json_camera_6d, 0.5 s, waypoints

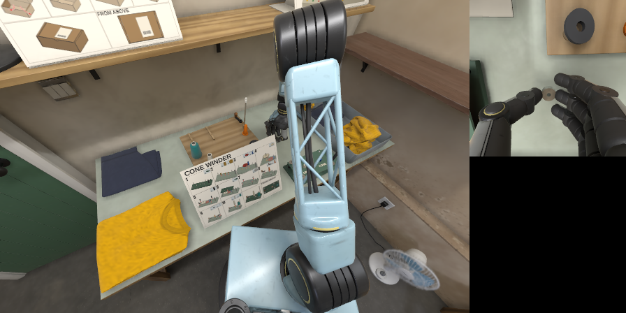R 240 -113 998, 0 61 79, -41 -72 55, 20, tips 0 -21 176, 30 19 178, 0 22 179, -30 18 178. Base. Camera 1596, 0 -59 -81
{"arm": {"position": [0.240, -0.113, 0.998], "rotation": [-0.910, 0.331, -0.249, -0.415, -0.723, 0.553], "gripper": 0.020, "thumb": [0.000, -0.021, 0.176], "index": [0.030, 0.019, 0.178], "middle": [0.000, 0.022, 0.179], "ring": [-0.030, 0.018, 0.178]}, "base": [0.000, 0.000, 0.000]}

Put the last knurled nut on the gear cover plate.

{"arm": {"position": [0.304, -0.098, 0.976], "rotation": [-0.516, 0.688, -0.511, -0.857, -0.406, 0.319], "gripper": 0.005, "thumb": [0.000, -0.018, 0.175], "index": [0.030, 0.019, 0.178], "middle": [0.000, 0.016, 0.177], "ring": [-0.030, 0.019, 0.178]}, "base": [0.000, 0.000, 0.000]}
